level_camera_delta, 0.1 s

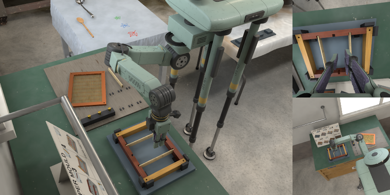R 78 879 654, 0 100 0, 41 0 -91, 19. Base. Camera 990, 3 70 71, 100 -4 0

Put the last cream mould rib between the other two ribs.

R477499556500519500500 B500500500
